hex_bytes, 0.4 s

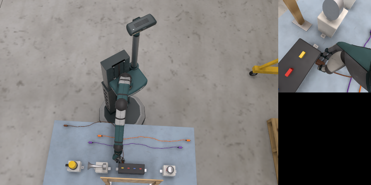R -28 2228 346, 58 76 -29, -80 60 -2, 14, tips 14 27 125, 29 55 125, 8 56 126. Base. Camera 3116, 5 91 41, 100 -5 0

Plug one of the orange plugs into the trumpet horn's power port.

7987E870D7EB82182D7A980E7757FB7DA90B7FF7F791A7F9800800800
